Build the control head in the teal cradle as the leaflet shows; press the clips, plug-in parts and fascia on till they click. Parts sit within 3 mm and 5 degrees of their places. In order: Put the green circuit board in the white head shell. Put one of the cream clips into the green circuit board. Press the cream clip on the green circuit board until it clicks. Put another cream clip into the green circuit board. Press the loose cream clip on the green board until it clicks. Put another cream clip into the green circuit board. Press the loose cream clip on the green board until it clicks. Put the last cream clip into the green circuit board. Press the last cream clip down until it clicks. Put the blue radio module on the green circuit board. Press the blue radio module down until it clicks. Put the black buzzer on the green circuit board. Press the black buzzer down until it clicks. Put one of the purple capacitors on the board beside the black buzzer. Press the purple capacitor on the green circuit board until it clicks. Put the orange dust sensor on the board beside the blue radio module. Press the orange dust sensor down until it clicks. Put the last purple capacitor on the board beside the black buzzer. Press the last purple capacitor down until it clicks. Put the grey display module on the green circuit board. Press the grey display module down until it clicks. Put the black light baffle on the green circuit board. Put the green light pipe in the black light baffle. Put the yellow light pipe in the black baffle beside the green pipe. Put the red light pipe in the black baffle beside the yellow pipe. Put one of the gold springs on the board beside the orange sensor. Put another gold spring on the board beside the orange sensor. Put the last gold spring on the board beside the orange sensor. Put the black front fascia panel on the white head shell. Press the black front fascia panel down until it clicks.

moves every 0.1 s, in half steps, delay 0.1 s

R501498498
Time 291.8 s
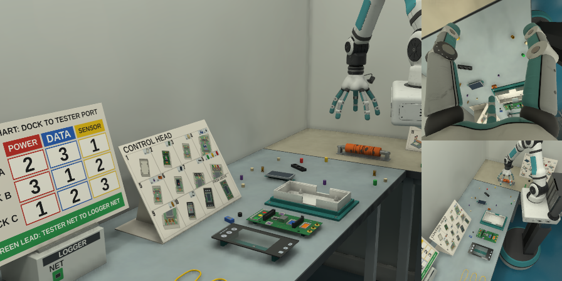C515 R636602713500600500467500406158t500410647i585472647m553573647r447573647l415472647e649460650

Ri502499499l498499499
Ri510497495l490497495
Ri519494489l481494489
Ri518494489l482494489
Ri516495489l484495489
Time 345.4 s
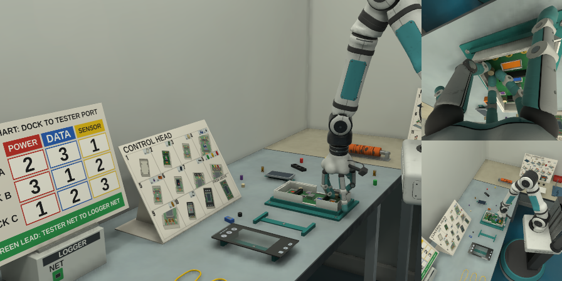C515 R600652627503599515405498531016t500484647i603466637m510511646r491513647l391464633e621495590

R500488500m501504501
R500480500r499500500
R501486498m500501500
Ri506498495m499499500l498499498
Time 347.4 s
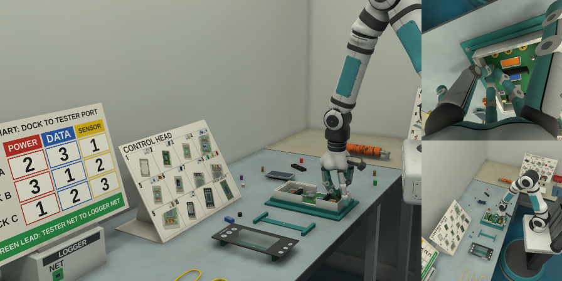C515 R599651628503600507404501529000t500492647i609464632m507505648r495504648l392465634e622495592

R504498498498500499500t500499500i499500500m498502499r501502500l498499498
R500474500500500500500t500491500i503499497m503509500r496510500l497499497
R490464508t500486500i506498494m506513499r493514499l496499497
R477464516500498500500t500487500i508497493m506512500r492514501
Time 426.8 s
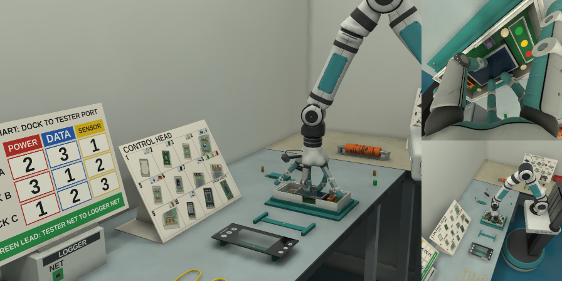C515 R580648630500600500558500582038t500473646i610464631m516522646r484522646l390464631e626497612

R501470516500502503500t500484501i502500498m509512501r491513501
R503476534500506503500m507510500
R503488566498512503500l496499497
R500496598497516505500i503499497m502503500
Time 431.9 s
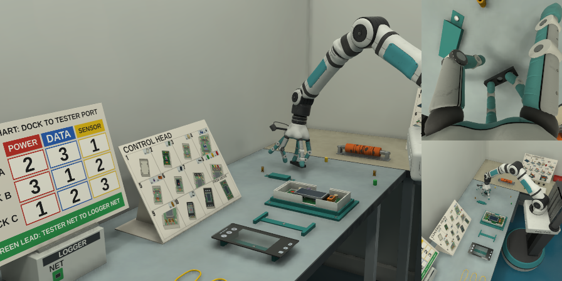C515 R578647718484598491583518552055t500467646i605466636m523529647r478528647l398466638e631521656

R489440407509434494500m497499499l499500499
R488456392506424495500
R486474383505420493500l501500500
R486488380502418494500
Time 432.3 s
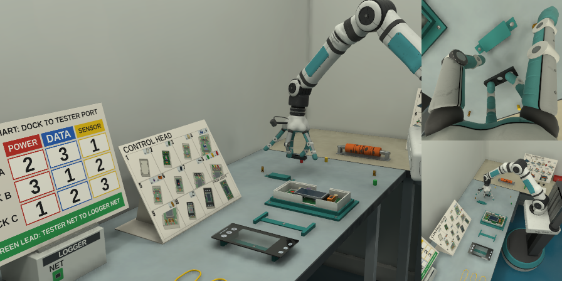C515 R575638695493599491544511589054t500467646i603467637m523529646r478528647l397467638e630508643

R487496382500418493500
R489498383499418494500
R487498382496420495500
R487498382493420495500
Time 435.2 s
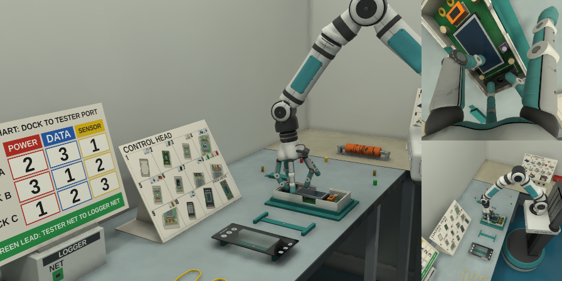C515 R569647637517598488419521554054t500467646i603467637m523529646r478528647l399467638e616506619

R503508502
R503506500
R503504500
R502502501
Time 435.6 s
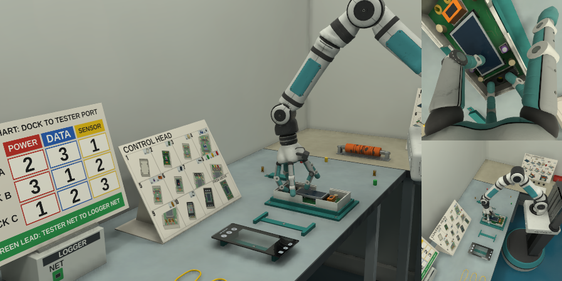C515 R569649637517598488418521554054t500467646i603467637m523529646r478528647l399467638e615507620

hold
R503500500
hold
hold
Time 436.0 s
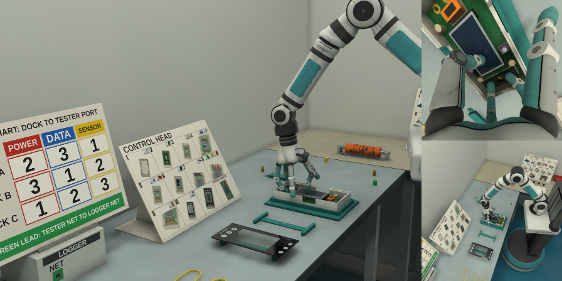C515 R569650637517598488418521554054t500467646i603467637m523529646r478528647l399467638e615507620

Ri504499497
Rt500498500m498500500r502501500l497499498
Rt500495501m500502500r500503500l493498495
Rt500493501i504498496m501504500r499505500l489496492
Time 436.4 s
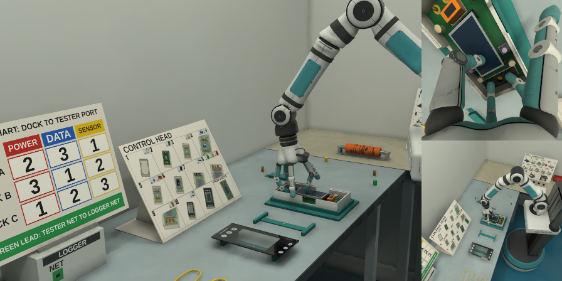C515 R569650637517598488419521554055t500466646i606466635m523529647r478528647l397467637e615507620

R502498501i504498496r498505500
hold
hold
R502492501l499500499
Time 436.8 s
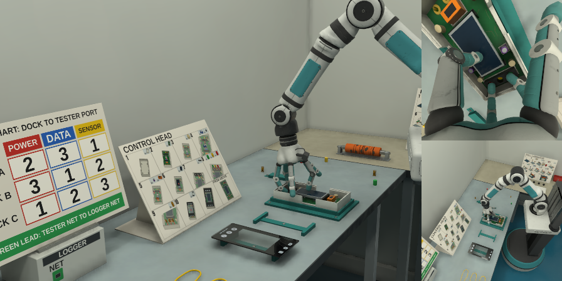C515 R569650637517598488418521554064t500460647i607465634m524532647r477532646l388463630e615507620

R502486501
R503482500
R503482500
hold
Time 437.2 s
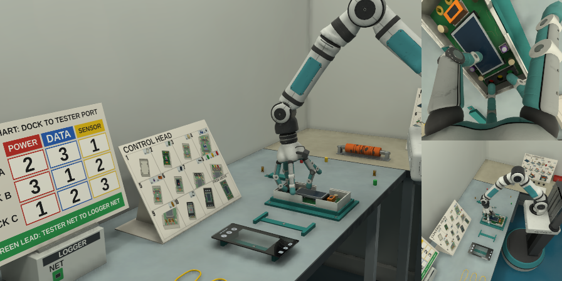C515 R569647637517598489418521554065t500460647i607465634m524533647r476533647l388463629e616505619

R502496501
hold
hold
R514490505502504501500t500502500i506498495m499499500r501499500
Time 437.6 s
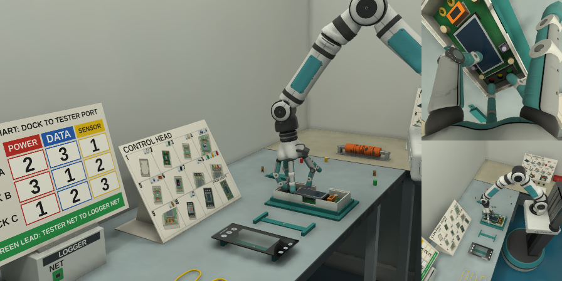C515 R569646637517598489418521554065t500460647i607465634m524533647r476533647l387463629e616505619

R531482512503508502500t500506500m497496500r503496500
R558474526506518502500t500509500m495493500r505493500
R584472537508526503500t500511500m493492500r507491500
R606480547508530503500t500511500m493491500r507491500
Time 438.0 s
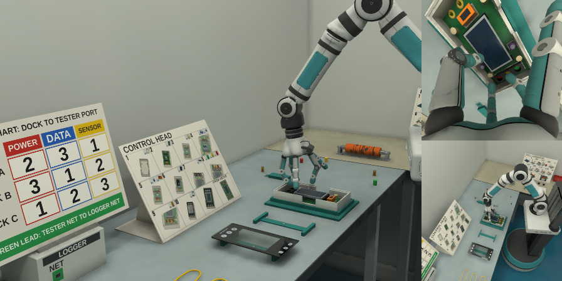C515 R578642641515598490424518563053t500467647i611464631m521528647r479528647l387463629e626498619

R619492553509534504500t500506500m494492500r506492500
R625498555509534504500t500505500m497496500r503496500
R626500554509534504500t500502499m499499499r501499499
R626502554509536504500t500504499i500501500m499499499r501498499l503501502
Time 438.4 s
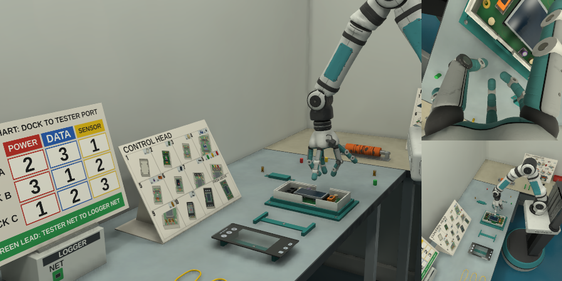C515 R604641653509599493442511580034t500476647i611464631m515520647r485520647l387463629e641492622

R628504555508536503500t500501500i502500498r501499500l499500500
R628514555507536505500t500502500i501500499m499498500r501498500l502501502
R622526553508534506500i501499499l502501502
R606536547507530505500t500499500i504498496l499500499
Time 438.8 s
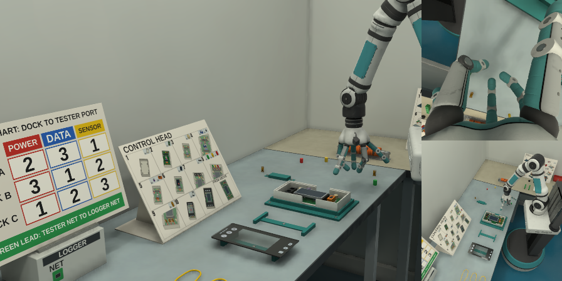C515 R631643665503600497466504594030t500478646i610465632m514519646r486519646l389464630e654490628

R587540539505526503500i504499496l498499498
R558530526504520501500i503499497
R532518513503510500500
R514508505503504500500i503499497
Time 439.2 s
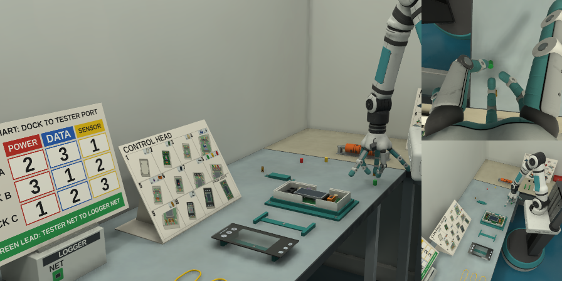C515 R647650672500600499482501598030t500477647i611464631m513518646r486518646l388464629e659493637

hold
Ri502499498
hold
hold
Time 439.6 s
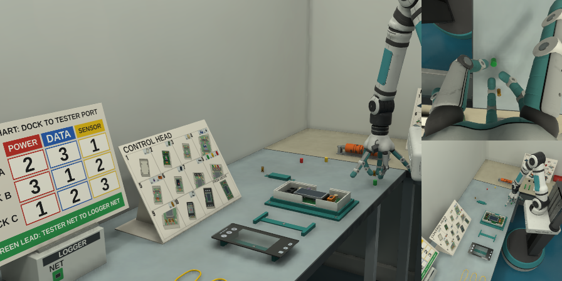C515 R648651672500600500483500599030t500477647i612463630m513518646r486518646l388463629e659493637

hold
R498500499
hold
hold
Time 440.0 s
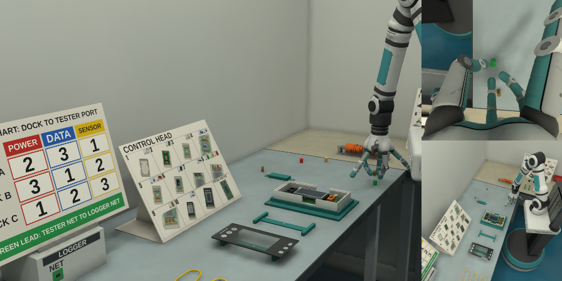C515 R648651672500600500483500599030t500477647i613463629m513518646r486518646l388463629e659494637

hold
R495506497t500503500m499498500r502498500
R490512493t500505500m498497500r503497500
R493518493t500505500r503497500
R496520495t500505500m498497500r503496500
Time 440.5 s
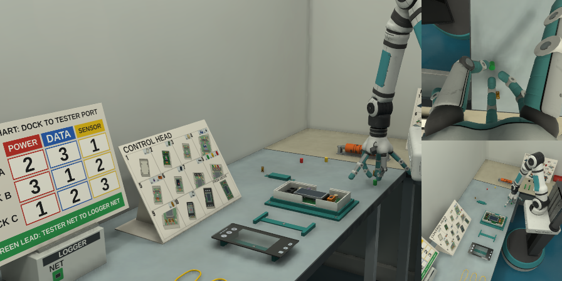C515 R646654671500600500483500599023t500481647i613463629m512516646r489516646l388463629e657495639

R498516499t500505500m498497500r502496500
R500508500t500505500m498497500r502496500
Rt500505500m497497500r503496500
Rt500505500m497497500r503496500
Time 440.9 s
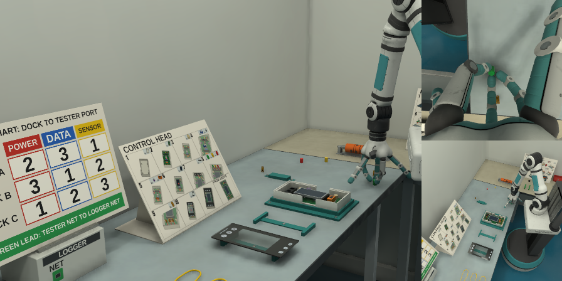C515 R646656671500600500483500599014t500487647i613463629m510513646r491512647l388463629e656497641

Rt500501500m497497500r501500500
Rt500500499m497496500r500500499
Rt500504498i499500500m499499499r502497498
Ri498501502r502496498l503501503
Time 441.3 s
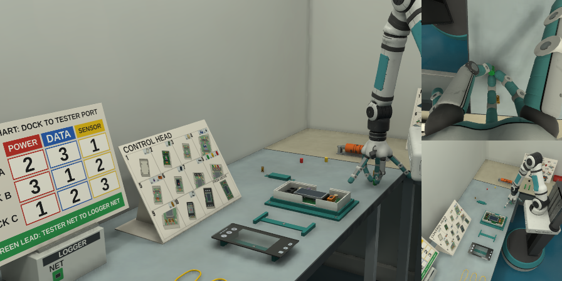C515 R646656671500600500483500599012t500487647i613463629m508511647r491512647l388463629e656497641

Ri497501502m500500499l504501504
R500492500i499501501m500499499l505502504
R495480497500498500500r502497499l504501503
R480460491500494500500i501500499
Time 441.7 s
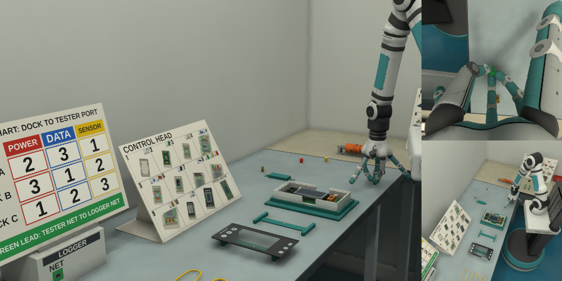C515 R646654671500600500483500599012t500488647i607465634m508512646r492512647l393465634e656495639

R461444483500488500500m499498499l501500501
R428442470500480500500
R400452458502474501500
R382470452500470503500
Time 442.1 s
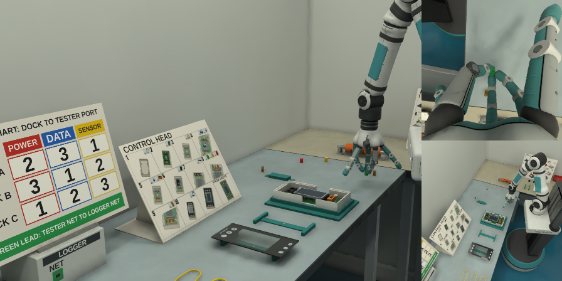C515 R631643665500600501469499595012t500488647i605466636m508512646r492512647l393465635e654489625

R373486448499466502500
R370496446499466502500
R368500445500466503500
R368500445501468503500
